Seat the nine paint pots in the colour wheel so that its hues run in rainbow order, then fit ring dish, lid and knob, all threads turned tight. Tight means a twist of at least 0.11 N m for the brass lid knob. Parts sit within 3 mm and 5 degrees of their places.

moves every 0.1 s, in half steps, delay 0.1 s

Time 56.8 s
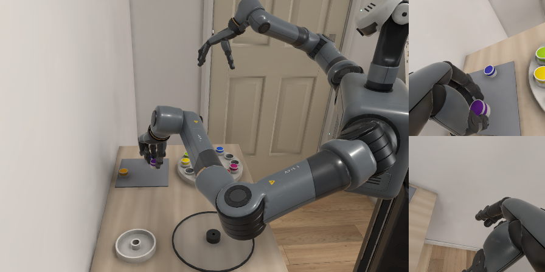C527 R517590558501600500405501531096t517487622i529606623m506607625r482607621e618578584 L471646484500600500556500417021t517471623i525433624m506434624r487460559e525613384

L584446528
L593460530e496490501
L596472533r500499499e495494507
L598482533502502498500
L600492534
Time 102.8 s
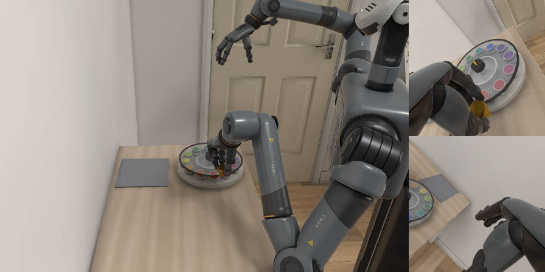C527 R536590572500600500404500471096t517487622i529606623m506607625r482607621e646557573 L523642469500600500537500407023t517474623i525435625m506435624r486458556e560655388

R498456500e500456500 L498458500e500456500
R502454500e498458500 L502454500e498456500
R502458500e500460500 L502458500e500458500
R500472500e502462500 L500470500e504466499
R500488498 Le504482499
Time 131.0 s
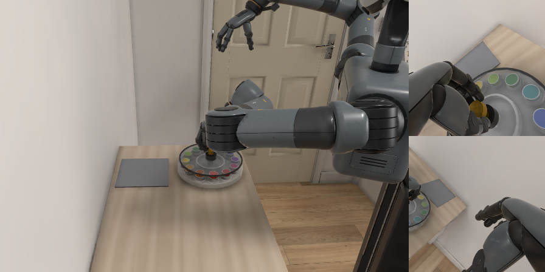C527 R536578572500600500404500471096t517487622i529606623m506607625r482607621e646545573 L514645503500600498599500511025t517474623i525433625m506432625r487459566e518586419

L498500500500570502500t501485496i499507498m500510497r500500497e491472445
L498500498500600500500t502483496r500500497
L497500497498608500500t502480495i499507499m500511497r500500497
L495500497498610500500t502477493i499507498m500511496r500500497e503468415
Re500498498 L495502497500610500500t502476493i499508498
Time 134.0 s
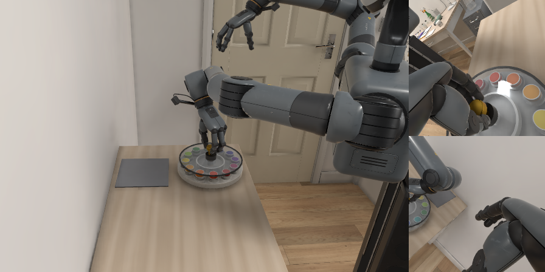C527 R536577572500600500404500471096t517487622i529606623m506607625r482607621e646544573 L513645503502600501438500578023t519472623i525434624m506432624r486457556e526577444

Lt501488497i500506499m500507498
L503504503t500499500i500501500m500501500
Lt500501500i500499500m500499500
Lt500501500i500499500m500499500e501494506
Re500496498 L502506502500480500500t500502500i500498500m500498500e498484498
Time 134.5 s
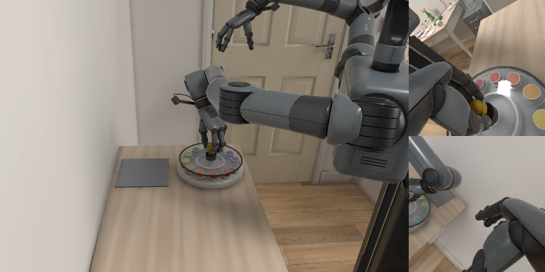C527 R536578572500600500404500471096t517487622i529606623m506607625r482607621e646544573 L513645503502600501438500578026t519473624i525432625m506431625r486457556e526580444

L502504500500436500500t500502500i500498500m500498500
L500500498502402500500t499506500i500495500m500495500r500501503e474496449
L500500498502390500500i501495500m500497500r500501505
L499500496502388500500t498504500i500497500r500500506
L500498498502390500500r500501506
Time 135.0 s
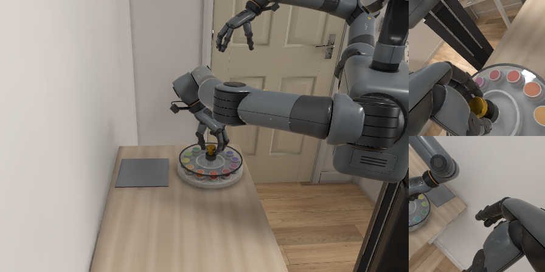C527 R536578572500600500404500471096t517487622i529606623m506607625r482607621e646544572 L514646503500600502404500527036t518479624i526426625m506426625r487458559e521578434

L500498498502390500500i500501500r500501505e479488390
L500498500504390499500r500501504e487472396
L500498500504392499500
L500496500504400499500e503446425
L502496500504410499500
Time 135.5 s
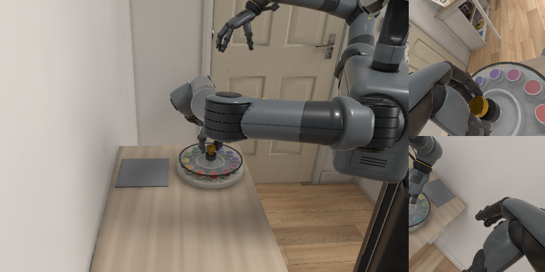C527 R536578572500600500404500471096t517487622i529606623m506607625r482607621e646544572 L513646503498600500427499432038t517480624i526426625m506426625r487459566e516573408

L504496501504432499500
L504498501502452500500e511442493
L502500502502462502500e514428517
L500500500502464502500e520418532
L502500500500464500500
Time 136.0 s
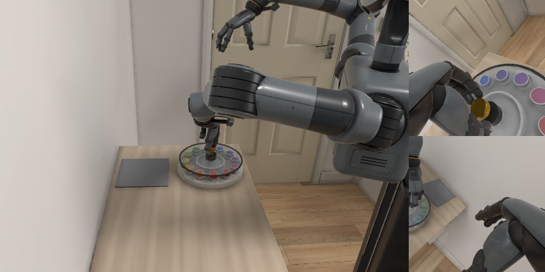C527 R536578572500600500404500471096t517487622i529606623m506607625r482607621e646544572 L514646503498600500483500401038t517480624i526426625m506426625r487459567e520551405

L506500499500462498500
L506502499500452498500
L500500498502440500500
L496498499504434501500e487572470
L498496502502422502500
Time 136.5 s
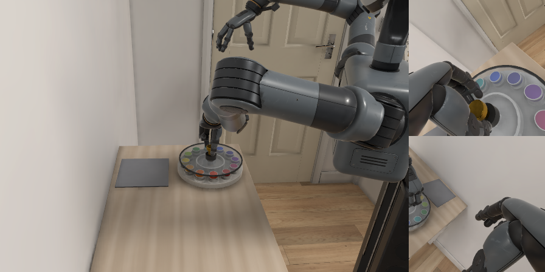C527 R536578572500600500404500471096t517487622i529606623m506607625r482607621e646544572 L514646503499600498522499403038t517480624i526426625m506426625r487459567e519557400

L501498506502402502500e490540529
L501498506502392502500
L501498504502390500500e493526577
Re500494500 L500500502502388500500
L500502502500390500500e505522595
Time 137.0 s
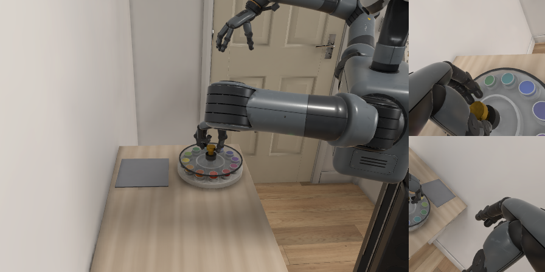C527 R536578572500600500404500471096t517487622i529606623m506607625r482607621e646544572 L514645503500600499590500456038t517480624i526426625m506426625r487459567e517568409

L504502501498422500500
L502498502496468501500
L502502498
hold
hold
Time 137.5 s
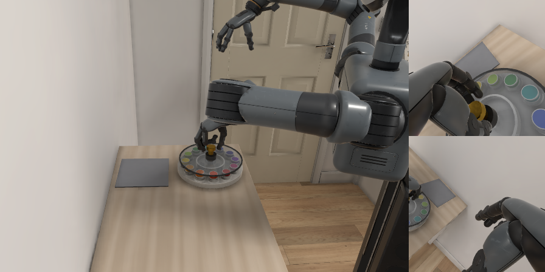C527 R536578572500600500404500471096t517487622i529606623m506607625r482607621e646543572 L514645503500600498599500511038t517480624i526426625m506426625r487459567e518572423

L500500502500500500500
L500500502t500496500i500504500m500504500
Lt500490500i499509500m500510500
Lt500498500i500501500m500501500
Lt501490498i500504499m500504498r500500499
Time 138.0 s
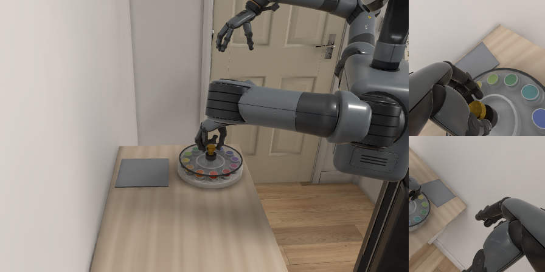C527 R536578572500600500404500471096t517487622i529606623m506607625r482607621e646543572 L514645503500600498599500511030t517477624i526430625m506430625r487459567e518572423

Lt502481495i499507498m500508496r500500497
Lt503472490i499513496m500513495
L498500500500512500500t502474491r500500497
L498500498500550500500t502474491i499511497m500515495r500500497
L498498498500586500500r500500497
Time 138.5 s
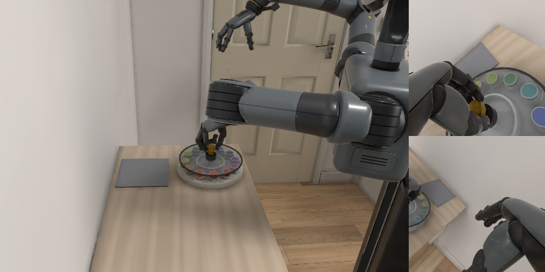C527 R536578572500600500404500471096t517487622i529606623m506607625r482607621e646543572 L514646503500600497600500502022t517472623i525435623m506431624r487459563e517571419

L495500497500600500500r500500497e498474418
L495500497500602500500i499509497r500500497
L495500497498604502500
L493502497498602502500m500513495r500499498e508472445
L493504497500600500500
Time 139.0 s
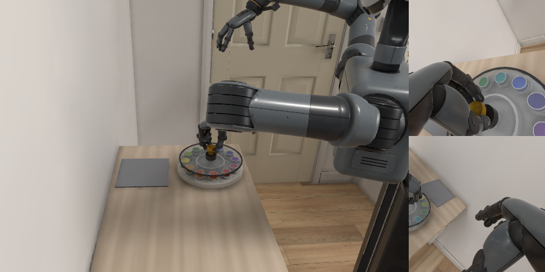C527 R536577572500600500404500471096t517487622i529606623m506607625r482607621e646544572 L515646503498600498561499421022t518473623i525436623m506433624r487459559e518564400

L491504498500592500500
L492502500500568500500r500499499
L490502502500544500500
L488502503500534500500e517442547
L486502503500530502500e512464536
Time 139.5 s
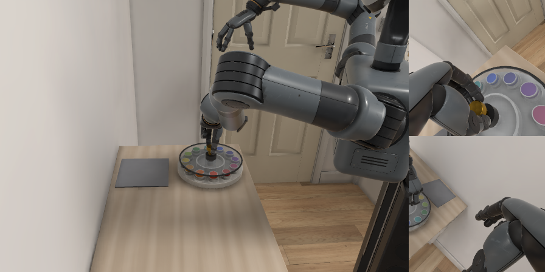C527 R536577572500600500404500471096t517487622i529606623m506607625r482607621e646544572 L515645503498600500504500400022t519473623i525436623m506433624r487458557e520551403

L488502503500530502500t499473490e497510505
L489502505500530500500e483554477
L489504505500542500500e474594467
L489504505500560500500e475624473
L487504505500572500500e484610502
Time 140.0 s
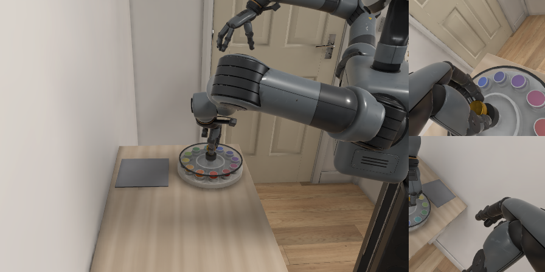C527 R537577572500600500404500471096t517487622i529606623m506607625r482607621e646544572 L515645502498600500472500404022t520473623i525436623m506434624r486458557e519557403

L487504505500584500500t500473490
L489506507500596500500
L491506506500602500500
L493506506500602500500e508526599
L495506507498602500500e516514607
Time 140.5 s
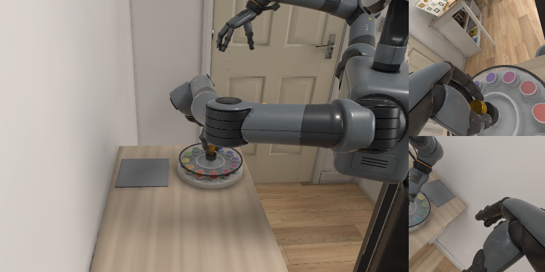C527 R536577572500600500404500471096t517487622i529606623m506607625r482607621e646544573 L515645502499600502411500455022t521472623i525434624m506433624r486458557e517579412

L497506507498602500500e523500612
L497506507498602500500
L499506506498604500500
L502506508498604500500e534496576
L502504508498598502500e527472557
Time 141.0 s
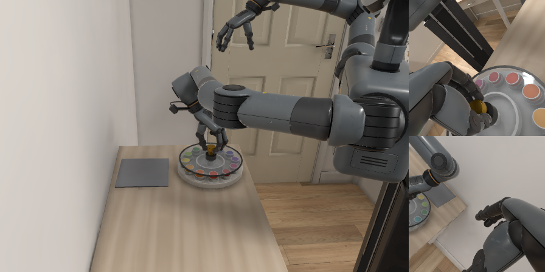C527 R536578572500600500404500471096t517487622i529606623m506607625r482607621e646544572 L513645502502600502412501547021t521471623i525434624m506433624r486458557e523580437

L503504505498564502500e518476535
L503504503498526500500t496476491i499513496
L502504502500508500500
hold
hold
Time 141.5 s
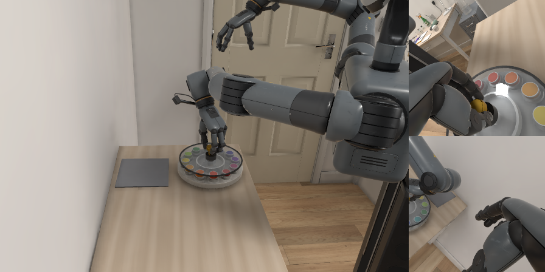C527 R536578572500600500404500471096t517487622i529606623m506607625r482607621e646544572 L513645503502600501442501582021t524470623i525433624m506433624r486458557e526576445

Lt497481494i499510498m500510497
L503502503t498493498i500504499m500504499
Lt500501500i500499500m500499500
L500504502m500499500
Lt499502500i500499500m500498500
L500498502t499502500i500498500m500498500
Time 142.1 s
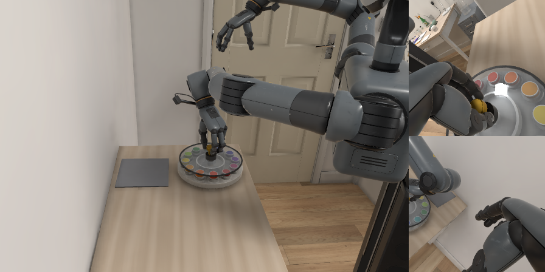C527 R536578572500600500404500471096t517487622i529606623m506607625r482607621e646544572 L514645503502600501443501582024t525472623i526431624m506431624r486458557e526576445

L502484502t498506500i500495500m500495500r500500501
L500468500500496500500t495514500i501487500m500488500r500501505
L498448490500484500500t494514500i501487500e492464481
L493434479500472500500i501493500r500501505e487446470
L488436458502466500500t496504500r500501505e477444446
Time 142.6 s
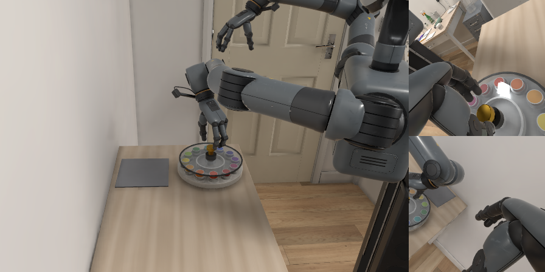C527 R536578572500600500404500471096t517487622i529606623m506607625r482607621e646544572 L513635501501600501434500576052t519487623i527418624m506419624r487459562e525569442

L484446438502464500500e472454422
L479460425500462498500r500501503e475466409
L477472417500462498500e479476406
L476484415500462498500e486482403
L476490415500464498500e493486405
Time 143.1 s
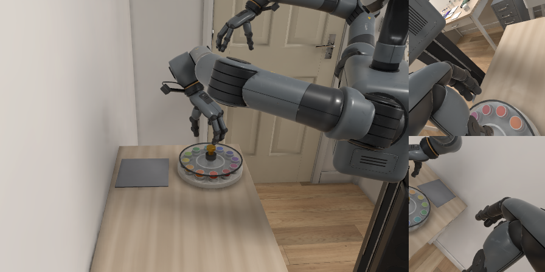C527 R536578572500600500404500471096t517487622i529606623m506607625r482607621e646544572 L509625484501600502414500551054t517488623i527418624m506418624r487460566e519560423

L479494417500472498500e499488414
L480496421500484500500e503490425
L483498436498492500500e506492445
L488500456
L495500479
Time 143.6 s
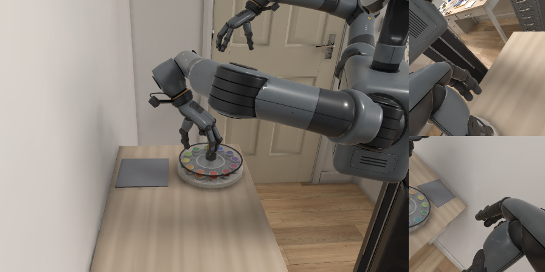C527 R536577572500600500404500471096t517487622i529606623m506607625r482607621e646544572 L504624464501600502406500535054t517488623i527418624m506418624r487460567e519557401

L498500492
hold
hold
hold
hold
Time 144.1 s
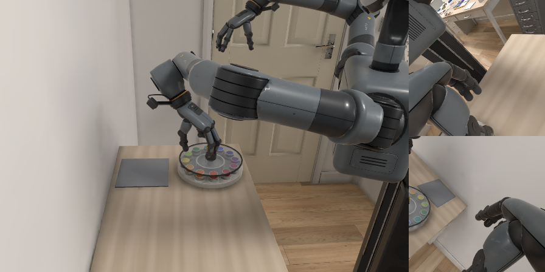C527 R536578572500600500404500471096t517487622i529606623m506607625r482607621e646544572 L503624462501600502406500535054t517488623i527418624m506418624r487460567e519557399

hold
hold
hold
hold
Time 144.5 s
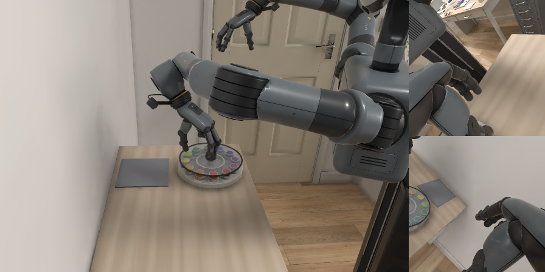C527 R536578572500600500404500471096t517487622i529606623m506607625r482607621e646544572 L503624462501600502406500535054t517488623i527418624m506418624r487460567e519557399

hold
hold
hold
hold
hold
L500500500
done
